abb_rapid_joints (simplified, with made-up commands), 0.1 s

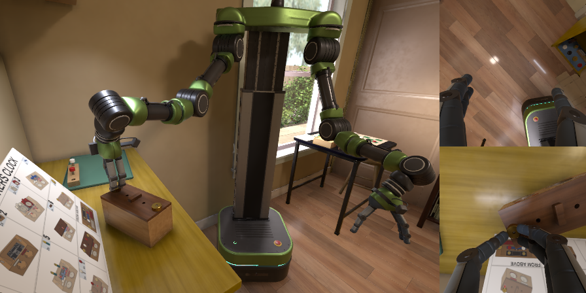R joints 27 49 50 -40 -110 -80, 614 -568 937, 1 0 -100, 74 68 0, 13, tips 0 -16 146, 12 15 146, -12 14 146. L joints 16 22 68 41 -100 58, 614 282 766, 22 -6 -97, -25 -97 0, 126, tips 0 75 145, 12 -74 147, -12 -74 147. Torso joints 615. Base. Camera 1159 -274 1258, -94 2 -34, 1 100 3
T_ROB_R: MoveAbsJ [27.2,49.4,50.4,-39.8,-110.1,-80.4], v10, fine, tool0;
T_ROB_R: g_MoveTo 13.4;
T_ROB_R: Set_thumb [0.0,-15.8,145.7];
T_ROB_R: Set_index [11.5,15.1,146.3];
T_ROB_R: Set_middle [-11.5,14.4,146.5];
T_ROB_L: MoveAbsJ [16.0,22.0,67.9,40.9,-99.7,58.2], v10, fine, tool0;
T_ROB_L: g_MoveTo 126.1;
T_ROB_L: Set_thumb [0.0,75.2,145.4];
T_ROB_L: Set_index [11.5,-74.1,146.5];
T_ROB_L: Set_middle [-11.5,-74.1,146.5];
Set_torso [615.3];
Set_base [0.0,0.0,0.0];

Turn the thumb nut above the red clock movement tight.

T_ROB_R: MoveAbsJ [26.9,41.9,64.6,-39.5,-96.8,-107.2], v600, fine, tool0;
T_ROB_R: g_MoveTo 12.4;
T_ROB_R: Set_thumb [0.0,-15.6,145.6];
T_ROB_R: Set_index [11.5,14.1,146.0];
T_ROB_R: Set_middle [-11.5,14.4,147.5];
T_ROB_L: MoveAbsJ [16.0,21.9,68.1,40.9,-99.8,58.3], v10, fine, tool0;
